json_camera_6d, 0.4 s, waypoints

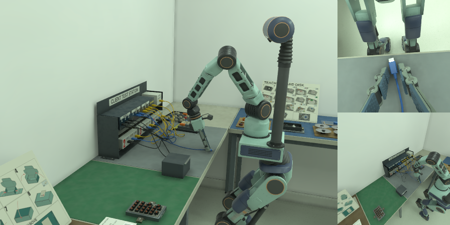R 221 196 1933, 36 91 20, -13 27 -96, 25. Base. Camera 1536, 2 -96 -27
{"arm": {"position": [0.221, 0.196, 1.933], "rotation": [0.922, -0.321, -0.217, -0.132, 0.265, -0.955], "gripper": 0.025}, "base": [0.000, 0.000, 0.000]}

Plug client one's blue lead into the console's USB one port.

{"arm": {"position": [0.221, 0.198, 1.933], "rotation": [0.922, -0.322, -0.217, -0.132, 0.265, -0.955], "gripper": 0.000}, "base": [0.000, 0.000, 0.000]}
